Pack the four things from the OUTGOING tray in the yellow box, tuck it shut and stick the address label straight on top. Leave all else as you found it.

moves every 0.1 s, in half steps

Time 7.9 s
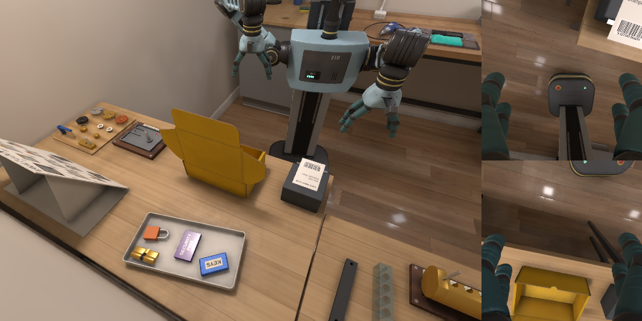C548 R508605453500600500598500481112t519434631i519566631m481566631r481434631e487566525 L590612380500600500402500519112t519566631i519434631m481434631r481566631e628582442

R504498502 L503500503
R504494502 L503496503e498498499
R502484501e501484498 L503486503e498488499
R501470503e501470498 L503470503e498472499
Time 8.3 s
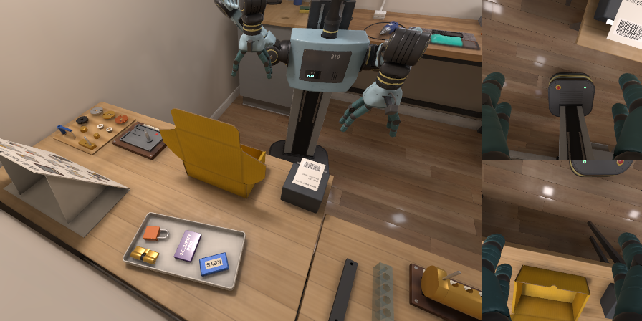C548 R508603453500600500598500481112t519434631i519566631m481566631r481434631e487565525 L590610380500600500402500519112t519566631i519434631m481434631r481566631e628582442

R503454503e501456498 L503454503e494462500
R503440503e503446497 L503440503e482460501
R504436502e504444495 L503436503e478462501
R502438501e504444495 L504440502e478462501
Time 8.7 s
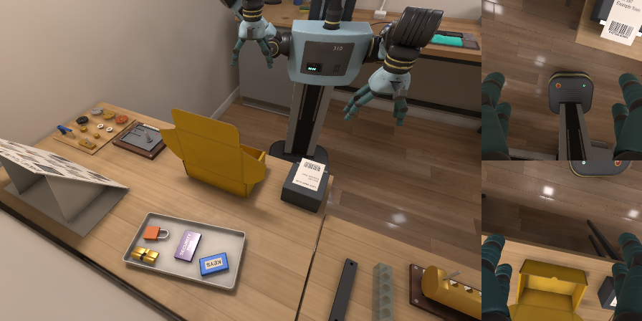C548 R509593453500600500598500481112t519434631i519566631m481566631r481434631e487556525 L590600380500600500402500519112t519566631i519434631m481434631r481566631e626574442

R502444501e502446496 L503446503e494454500
R501446503e501448498 L503448503e496452500
R503448503e501450498 L505450504e503450499
R503448503e501450498 L505450504e498454499
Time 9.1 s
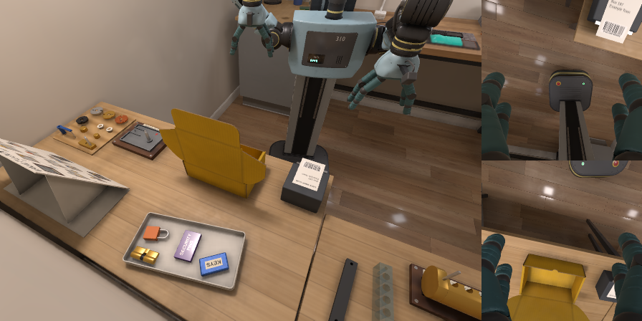C548 R508583453500600500598500481112t519434631i519566631m481566631r481434631e488547525 L590590380500600500402500519112t519566631i519434631m481434631r481566631e625566442

R504450502e502450496 L505452504e501452498
R504450502e502450496 L503450503e496454498
R504454502e499450497 L503452503e507446499
R504462502e494452498 L503462503e523438497
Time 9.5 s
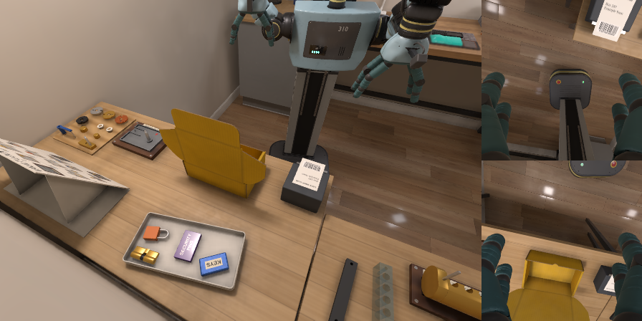C548 R508575453500600500598500481112t519434631i519566631m481566631r481434631e488538525 L590581380500600500402500519112t519566631i519434631m481434631r481566631e625556442

R501476503e496468498 L505476504e521454496
L505490504
hold
hold
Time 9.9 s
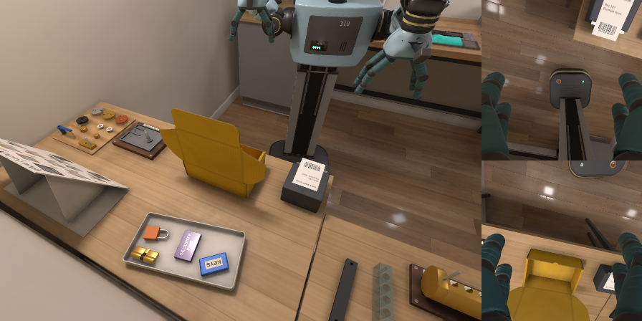C548 R508573453500600500598500481112t519434631i519566631m481566631r481434631e487534525 L590580380500600500402500519112t519566631i519434631m481434631r481566631e628550442

hold
hold
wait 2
R494496504498500499500
R477494508494500498500e491510516
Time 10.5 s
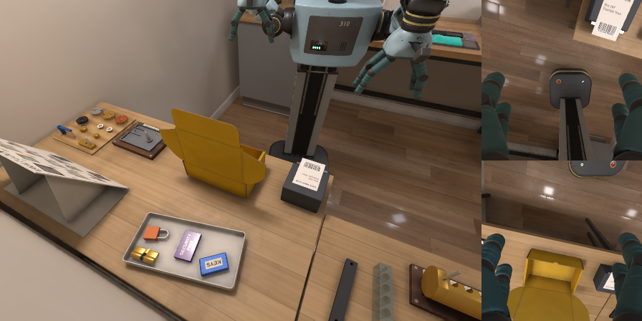C548 R508573453500600500598500481112t519434631i519566631m481566631r481434631e487534525 L590580380500600500402500519112t519566631i519434631m481434631r481566631e628550442

R457492514489500495500e485520531
R439494522485498494500e477532545
R426500527482496490500e472544551
R418508531481492488500e466556555
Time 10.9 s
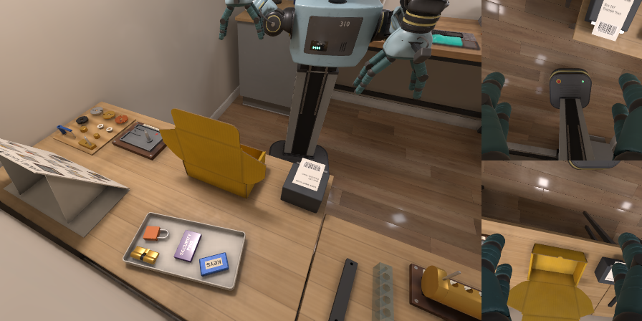C548 R498572456505600492598494482112t519434631i519566631m481566631r481434631e483540533 L590580380500600500402500519112t519566631i519434631m481434631r481566631e628551442

R415518532479486487500e462570554
R419532527478480486500e459584546
R429548518476472485500e457598534
R448560504475464487500e458604517
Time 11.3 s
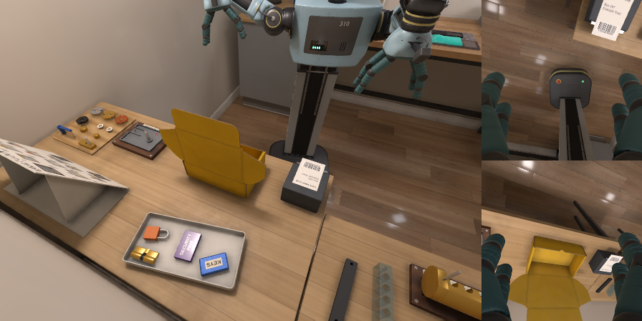C548 R483577460517596479598482495112t519434631i519566631m481566631r481434631e475555542 L590580380500600500402500519112t519566631i519434631m481434631r481566631e628551442

R469568485476454490500e459604494
R495568465476444494500e459606468
R520566448476436501500e462596445
R543556434475430507500e467580423
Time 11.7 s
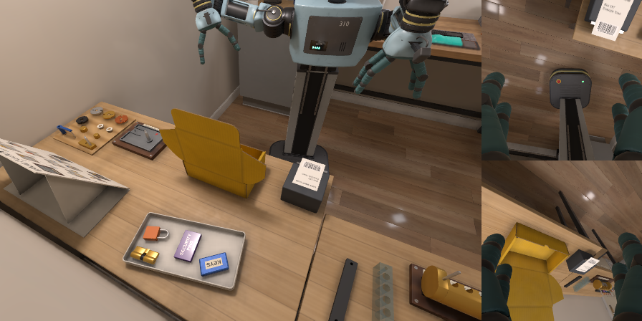C548 R480589455530591472593478529112t519434631i519566631m481566631r481434631e468573538 L590580380500600500402500519112t519566631i519434631m481434631r481566631e628551442

R562542424477426514500e477560410
R574528423478424521500e485538402 Le497502501
R579516427478426527500e495518404
R578504433480430533500e499494409 Le498502499
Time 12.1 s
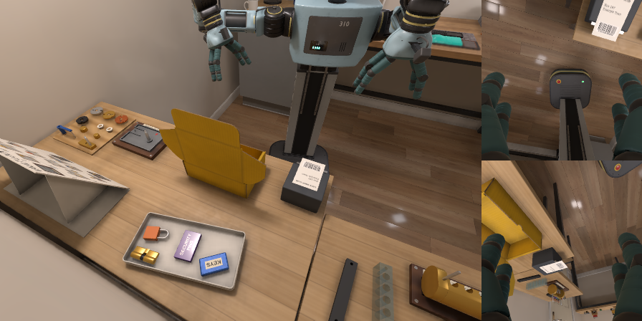C548 R492596441533591475571494570112t519434631i519566631m481566631r481434631e465582522 L590580380500600500402500519112t519566631i519434631m481434631r481566631e629550442

R573496444483436536500e506480418
R563490453485444537500e510468430
R550488463486452533500e512468440
R539488473489462530500e512468455
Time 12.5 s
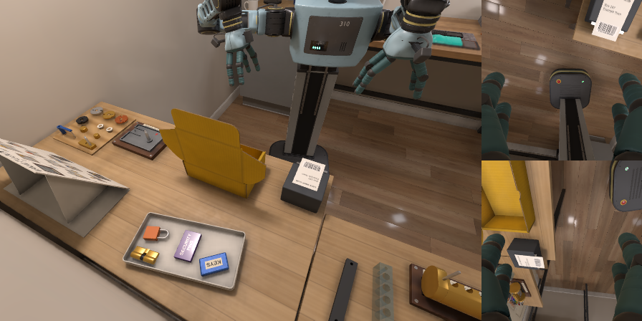C548 R503595431521595476539514591112t519434631i519566631m481566631r481434631e467577508 L590580380500600500402500519112t519566631i519434631m481434631r481566631e629550442

R529490482492472525500e510476465
R520492489495480517500e507482479
Re505488489
hold
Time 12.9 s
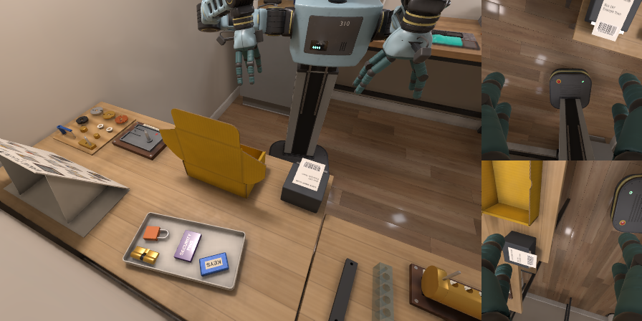C548 R506594428513596475523521595112t519434631i519566631m481566631r481434631e468573504 L590579380500600500402500519112t519566631i519434631m481434631r481566631e629550442

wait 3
R504498502
hold
hold
R506498502
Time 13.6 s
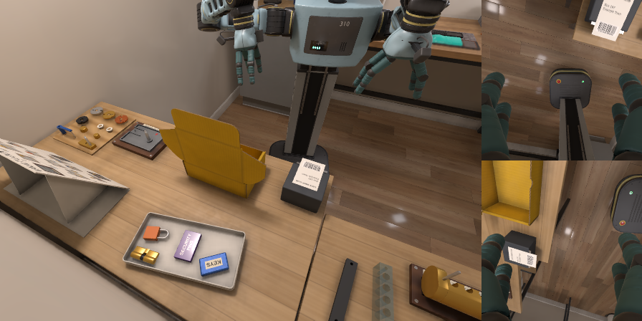C548 R507594428513596475523521595112t519434631i519566631m481566631r481434631e468573504 L590580380500600500402500519112t519566631i519434631m481434631r481566631e628550442

hold
hold
hold
R495500507503500503500t500504500i500496500m500496500r500504500 L510502506500494500500t500495500i500505500m500505500r500495500
R486504513508498506500t500512500i500488500m500488500r500512500 L520506510500488500500t500488500i500512500m500512500r500488500
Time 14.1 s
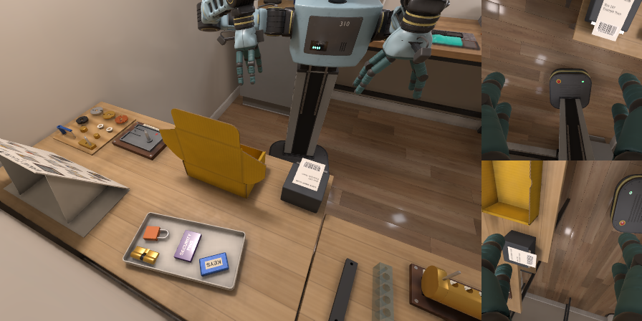C548 R507594428513596476523521595112t519435631i519565631m481565631r481435631e468573504 L590580380500600500402500518112t519565631i519435631m481435631r481565631e629550442

R469510526515498511500t500512500 L536510517500478500500t500488500i500512500m500512500r500488500
R456516533522498514500t500511500i500489500m500489500r500511500 L548512525499468502500t500489500i500511500m500511500r500489500
R446520540528498516500t500501500i500499500m500499500r500501500 L557516528499460502500t500498500i500503500m500503500r500497500
R446520540528498516500t500508500i500488501m500488501r500512501 L559518531499458502500t500488501i500518501m500518501r500482501
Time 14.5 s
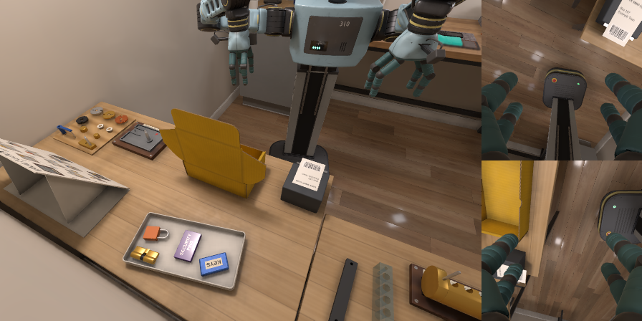C548 R499597434506599488521511597089t519448631i519553632m481553632r481447632e468573505 L597582383500600500400500501088t519552631i519447631m481447631r481553631e644543443

R456516533522498514500t500504500i500496500m500496500r500504500 L559518529500456500500t500496500i500504500m500504500r500496500
R468510524517498511500i500497499m500497499r500503499 L557518528502456501500t500499500i500500499m500500499r500500499
R484504513t500504500i500495500m500495500r500505500 L559518529502458501500t500491499i500514499m500514499r500486499
Rt500515499i500479499m500479499r500521499 L559518529502458501500t500501499i500498499m500498499r500502499e569502512
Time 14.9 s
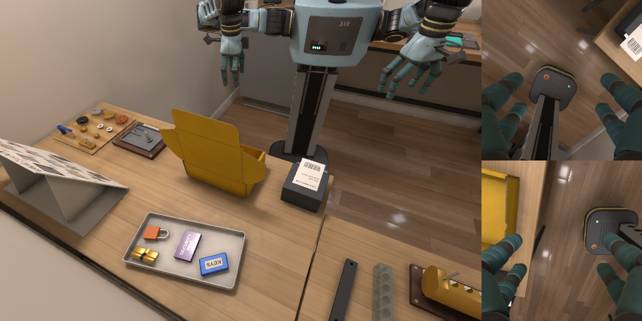C548 R492599438500600499519501598079t519453631i519548631m481548631r481452631e468574505 L607586388500600499403500474075t519546632i519455632m481455632r481545632e658539446

Rt500504500i500494500m500494500r500506500 L559518529500458500500e569510507
Rt500495500i500505499m500505499r500495499 L560518527500456500500e565512510
R504498502500500500500 L560518527501456498500e562512513
L559518529502456501500e562516513
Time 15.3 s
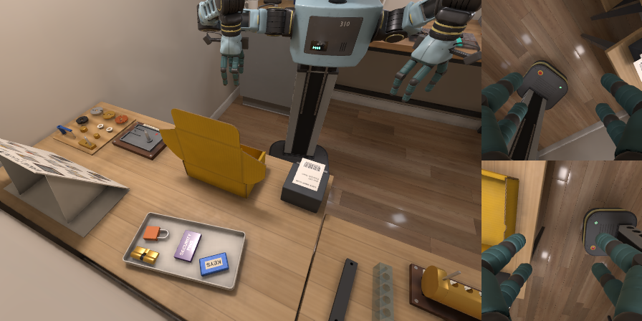C548 R492599438499600500519501598070t519456632i519542631m481542631r481458631e468574505 L616589392500600499412499452078t519547631i519453631m481453631r481547631e671541449

Ri500504500m500504500r500496500 L557518528502458501500e558516516
L557520528502458501500e558520516
L557518528501458498500e556524517
L558518527501456498500
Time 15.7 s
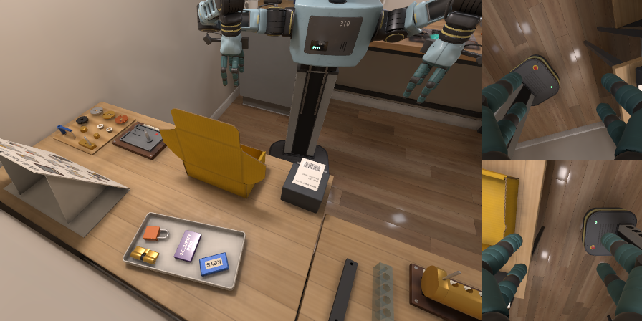C548 R492599439500600500519500598079t519452631i519548631m481548631r481452631e468574505 L626592397499600500428499430080t519548631i519452631m481452631r481548631e682544452

L558518527501456498500
L557518528502456501500e551526524
L557518528500458500500e553534522
L557518528500458500500e551536524
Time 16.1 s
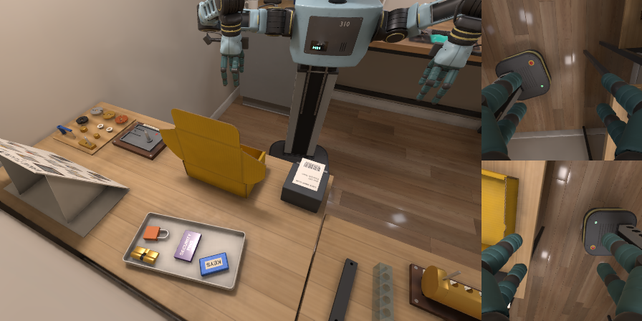C548 R492599438500600500519500598080t519452631i519548631m481548631r481452631e468574505 L637596402499600500450499413080t519548631i519452631m481452631r481548631e692549457

L556518528501458498500e547538522
L552518526503460499500e542540520
L541514522502468501500
L531510515500478500500
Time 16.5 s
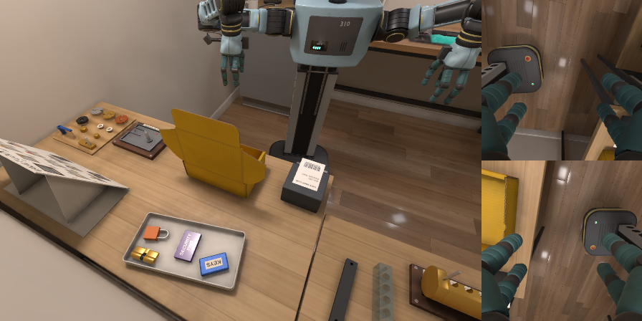C548 R492599438500600500519500598080t519452631i519548631m481548631r481452631e468574505 L647599407499600500476500403080t519548631i519452631m481452631r481548631e701556461

L516504509
L507500505501496498500
hold
hold
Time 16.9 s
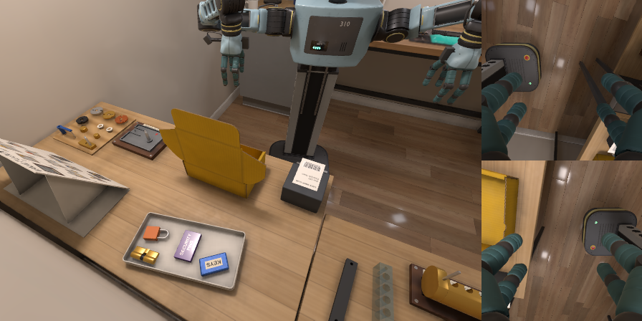C548 R492599438500600500519500598080t519452631i519548631m481548631r481452631e468574505 L649600408500600500481500402080t519548631i519452631m481452631r481548631e702557462

hold
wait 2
R498500504 L502498505
hold
hold
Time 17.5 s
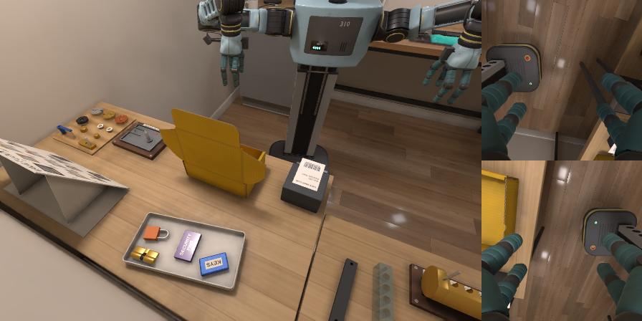C548 R492599439500600500519500598080t519452631i519548631m481548631r481452631e468574505 L649600408500600500481500402080t519548631i519452631m481452631r481548631e702557462

hold
hold
B502499500
B507496499
B514491497
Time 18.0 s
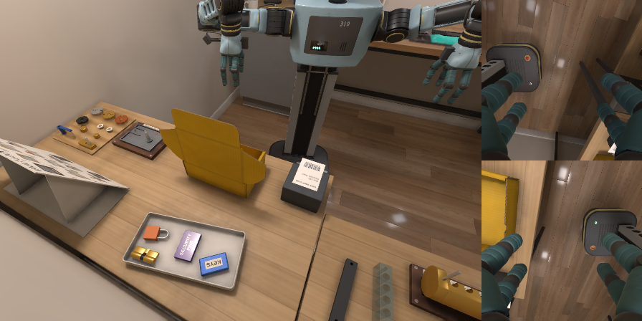C548 R491599438499600499519501598080t519452631i519548631m481548631r481452631e467574504 L649600407500600500480500402080t519548631i519452631m481452631r481548631e701557461

B521486495
R493504497 B528482493
B535478492
B541474491
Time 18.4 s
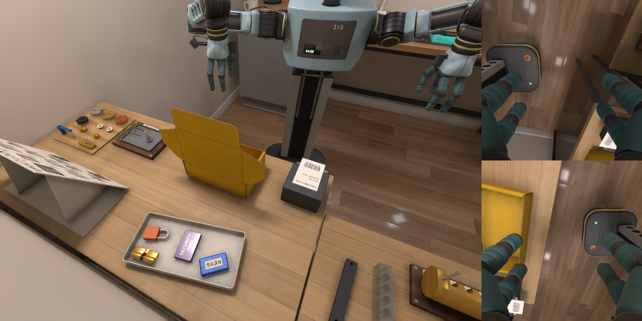C548 R480599430499600500521501598080t519452631i519548631m481548631r481452631e457574497 L637600396500600500479500402080t519548631i519452631m481452631r481548631e690557449

B546470490
B550468489
B553466488
B556464487
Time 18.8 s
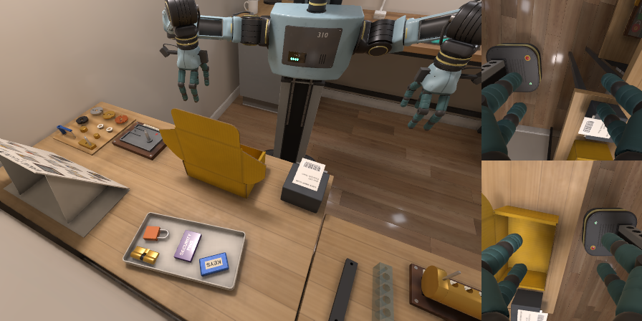C548 R462599418500600500524500597080t519452631i519548631m481548631r481452631e439574483 L618600380500600500476500403080t519548631i519452631m481452631r481548631e670557428

B557462487
B558462487
B558462487
B557463487
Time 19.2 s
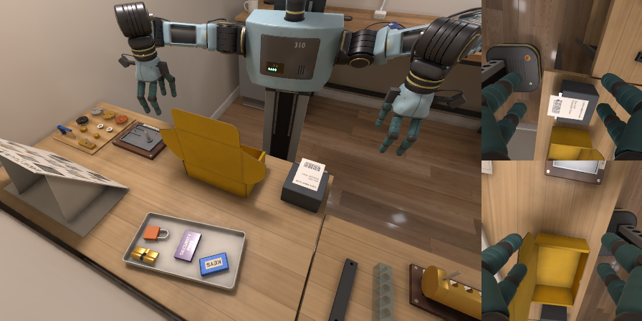C548 R434599400500600500528500596080t519452631i519548631m481548631r481452631e416574469 L588600355500600500472500404080t519548631i519452631m481452631r481548631e646557404

B554465488
B551467488
B548470489
B543473490
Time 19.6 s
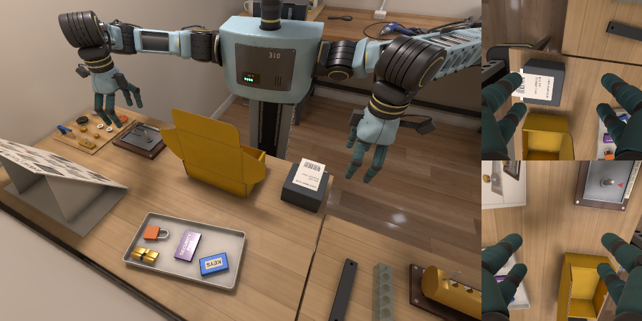C548 R411600387500600500532500595080t519452631i519548631m481548631r481452631e396574456 L563600336500600500468500405080t519548631i519452631m481452631r481548631e623557384

B537476492
B531480493
B524484495
B517489496
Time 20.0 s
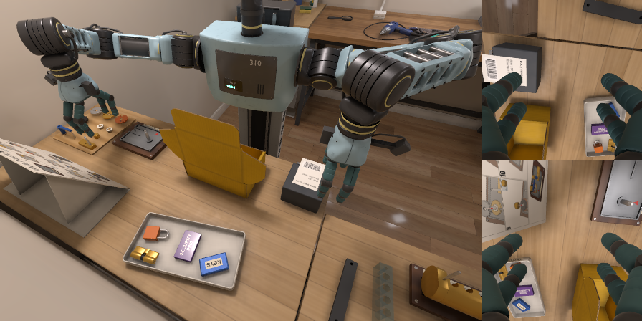C548 R396600379500600500534500594080t519452631i519548631m481548631r481452631e383574449 L547600325500600500466500406080t519548631i519452631m481452631r481548631e608557371

B510494498
hold
hold
hold
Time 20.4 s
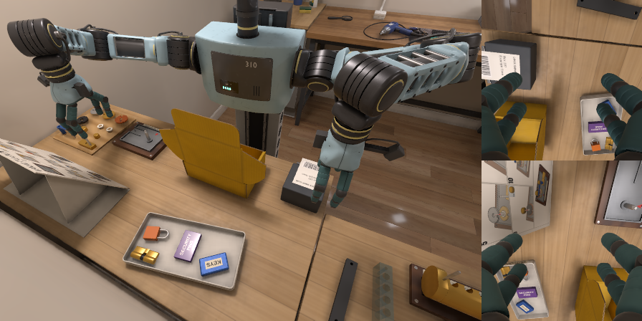C548 R394599378500600500534501594080t519452631i519548631m481548631r481452631e380574447 L545600324500600500466500406080t519548631i519452631m481452631r481548631e606558369

hold
hold
hold
hold
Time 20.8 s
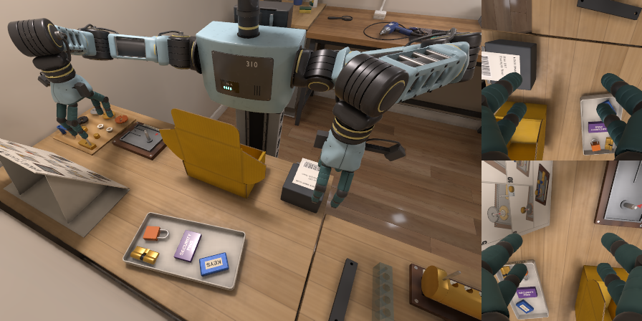C548 R394600377500600500534500594080t519452631i519548631m481548631r481452631e380574447 L545600323500600500466500406080t519548631i519452631m481452631r481548631e606557369

hold
L488504497500496500500t500495500i500504500m500504500r500496500
L471512492500492500500t500494500i500506500m500506500r500494500
L441524482500484500500t500494500
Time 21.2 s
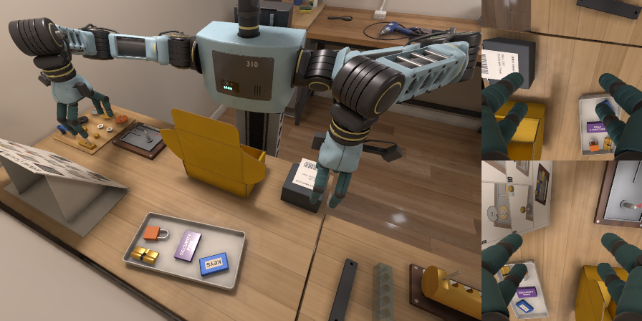C548 R394599378499600500534501594080t519452631i519548631m481548631r481452631e380574447 L544600323500600500467500406076t519545631i519453631m481453631r481547631e604556368

L418534472500478500500t500494500i500506500m500506500r500494500
L401542467500474500500i500506500m500506500r500494500
L394546464499472502500t500496500i500506500m500506500r500494500
L391546465497470501500t500488499i500518498m500518498r500482498
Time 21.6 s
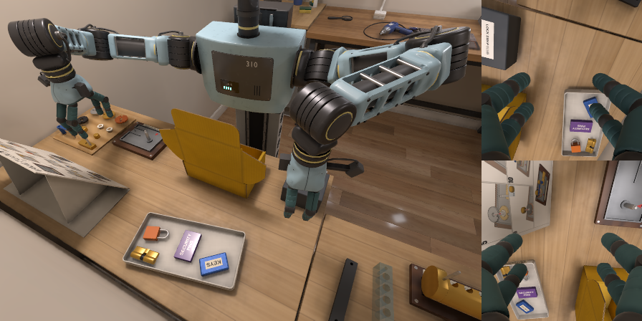C548 R394599377499600500534500594080t519452631i519548631m481548631r481452631e380574447 L527607317501600501482501402061t519538631i519461631m481461631r481539631e590552360

L392546463497470503500t500495500i500507500m500507500r500493500e394494458
L392546463497470501500t500502500i500498500m500498500r500502500
L392546463499470502500t500506501m500492501
L392548463499470502500
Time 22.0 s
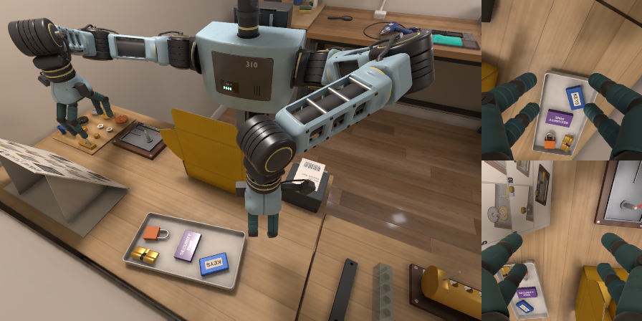C548 R394599378499600500534501594080t519452631i519548631m481548631r481452631e380574447 L507616310501600501500501400054t519536631i519466631m481465631r481534631e570552352

L394552464497470503500
L405560469497472503500
L419564475497474503500
L446560484497478503500
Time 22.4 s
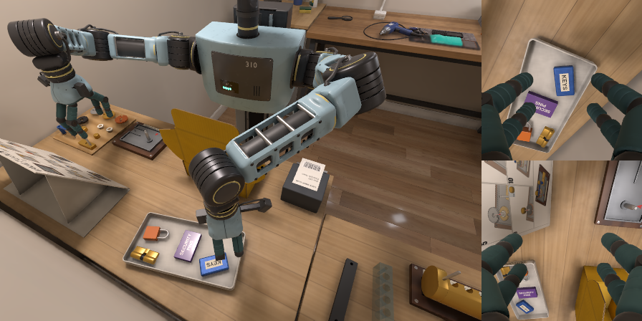C548 R394600378500600500534501594080t519452631i519548631m481548631r481452631e380574447 L490626304501600501518501402058t519537631i519463631m481463631r481537631e551560348

L470548489497484501500
L489528495
L498512499499496502500
hold
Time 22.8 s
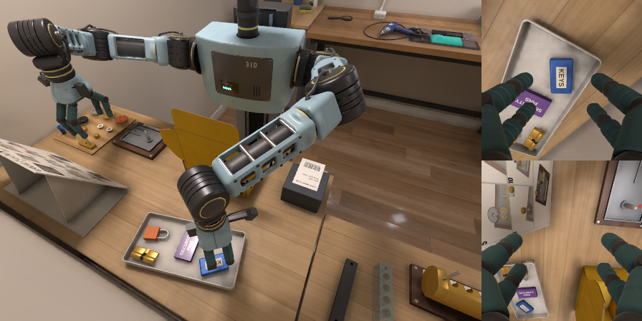C548 R394599378500600500534501594080t519452631i519548631m481548631r481452631e380574447 L485633302500600500525500403058t519537631i519463631m481463631r481537631e546564348

hold
hold
L497516501
L488538502502500501500
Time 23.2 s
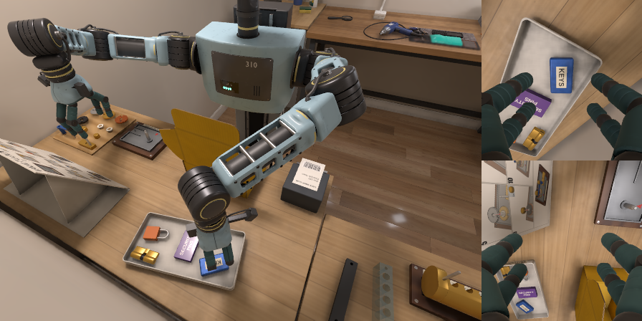C548 R394599378500600500534500594080t519452631i519548631m481548631r481452631e380574447 L485633302500600500525500403058t519537631i519463631m481463631r481537631e546564348

L477572503504502502500
L467594506506502502500
L470600505
L479588504502500501500
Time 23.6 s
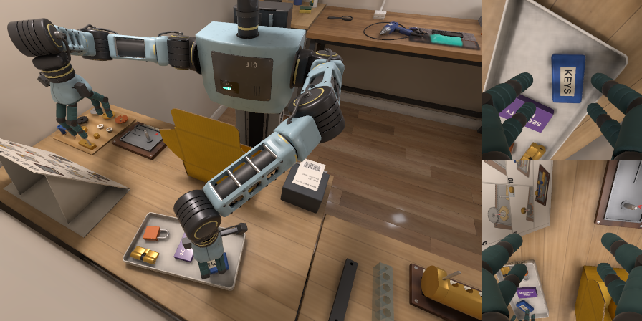C548 R394600378500600500534500594080t519452631i519548631m481548631r481452631e380574447 L479650303499600504524504403058t519537631i519463631m481463631r481537631e539574347

L490560504
L498534506
L500514511
L501504518
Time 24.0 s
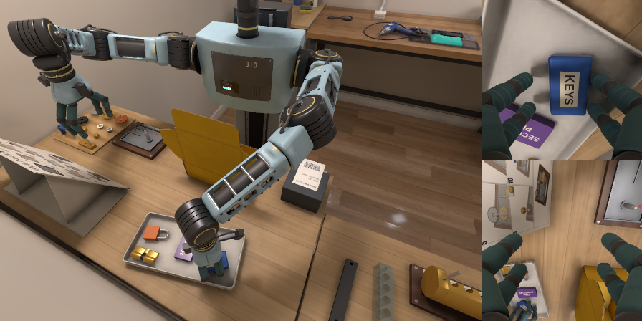C548 R394599378500600500534501594080t519452631i519548631m481548631r481452631e380574447 L478657304499600503524504403058t519537631i519463631m481463631r481537631e536579347

L498500521
L498498521
hold
L504496506
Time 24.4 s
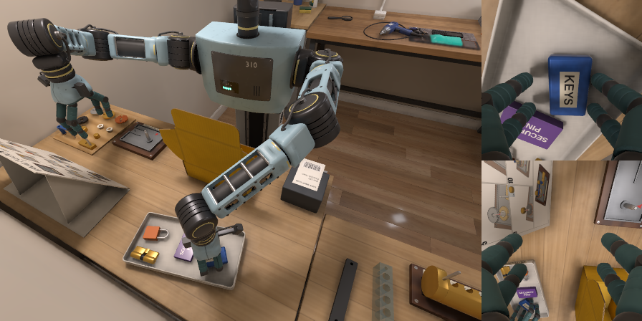C548 R394600378500600500534500594080t519452631i519548631m481548631r481452631e380574447 L477657307499600503524503403058t519537631i519463631m481463631r481537631e537578347

L511492494496500500500
L517490485494500500500
L515492485494500500500
L509496493496500498500
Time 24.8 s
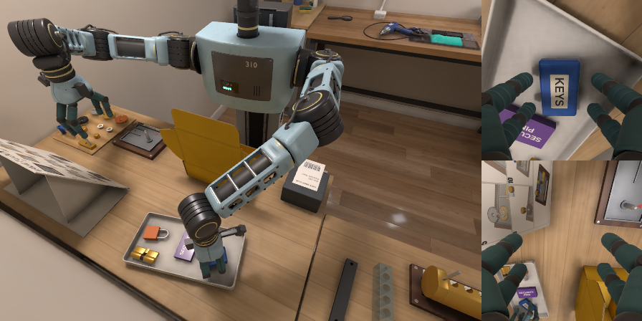C548 R394599378500600500534500594080t519452631i519548631m481548631r481452631e380574447 L479656304500600500524500403058t519537631i519463631m481463631r481537631e539576347

hold
hold
L501492503502500501500
L502484505506500502500
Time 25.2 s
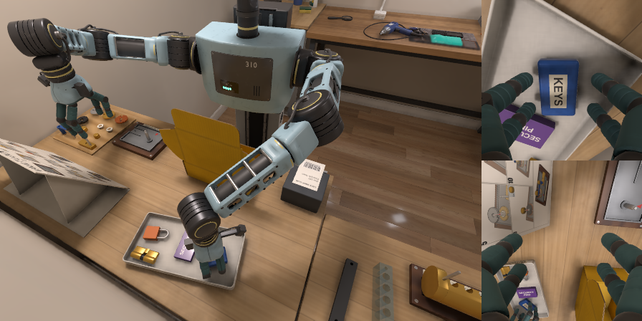C548 R394600378500600500534500594080t519452631i519548631m481548631r481452631e380574447 L479655304500600500524500403058t519537631i519463631m481463631r481537631e539576347

L501484507512502503500
L502488510517502505500
L502504510517502505500
L502516510514500504500
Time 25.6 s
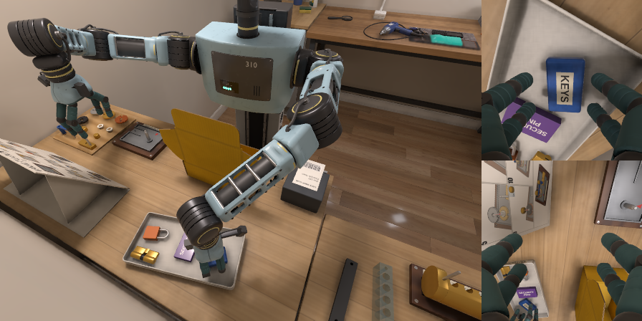C548 R394599378500600500534501594080t519452631i519548631m481548631r481452631e380574447 L479654306497599510523510403058t519537631i519463631m481463631r481537631e539578347

L502520505
L502516505
L500508511
L499502519
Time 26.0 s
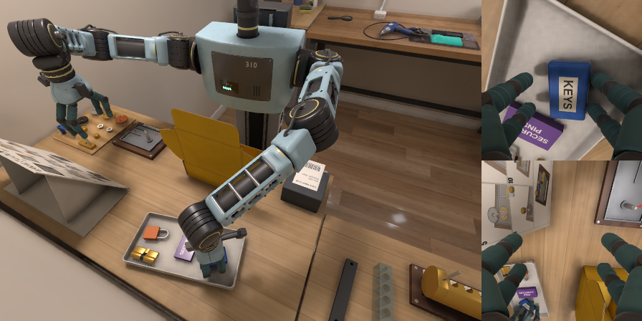C548 R394600378500600500534500594080t519452631i519548631m481548631r481452631e380574447 L478657307497599512523512404058t519537631i519463631m481463631r481537631e538580347

L499500523
L498498525e504488500
L498498525e502486501
L498498525
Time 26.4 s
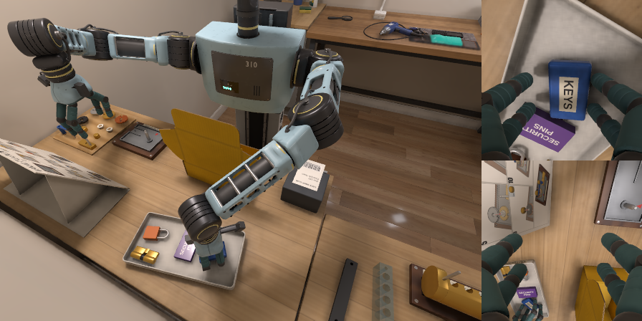C548 R394600378500600500534500594080t519452631i519548631m481548631r481452631e380574447 L478657311497599512523512404058t519537631i519463631m481463631r481537631e539578347

L499498517
L501496509498500499500
L503492497488500497500
L504490491476500494500
